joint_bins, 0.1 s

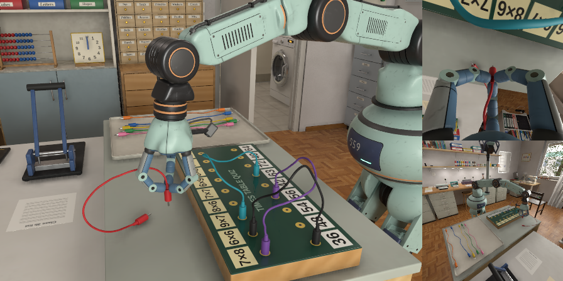R joints -17 67 34 -2 69 -58, 685 207 91, 8 1 -100, 26 97 3, 8, tips 0 -12 132, 10 5 132, -11 6 132. Torso joints 302. Base. Camera 762 819 436, -24 -90 -37, -97 26 0

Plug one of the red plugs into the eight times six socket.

126 116 148 128 126 130 0 128 128 128 128 128 128 128 128 128 128 128 128 128
